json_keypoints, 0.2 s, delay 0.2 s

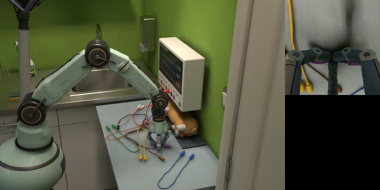R 522 -78 5, -1 0 -100, 70 -71 0, 5, tips 0 -11 132, 8 3 132, -9 6 132. Camera 130 -1302 887, 23 88 -43, 97 -25 -1
{"arm": {"points": [522.8, -77.7, 125.0, 513.5, -69.1, 5.0, 530.7, -86.5, 4.9], "thumb": [0.0, -10.8, 132.1], "index": [8.3, 3.0, 131.6], "middle": [-9.2, 6.3, 132.2]}}

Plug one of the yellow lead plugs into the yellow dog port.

{"arm": {"points": [519.7, -76.9, 137.0, 502.8, -60.6, 17.1, 535.3, -93.5, 16.9], "thumb": [0.0, -21.0, 133.2], "index": [19.0, 11.4, 132.7], "middle": [-18.9, 10.7, 132.2]}}
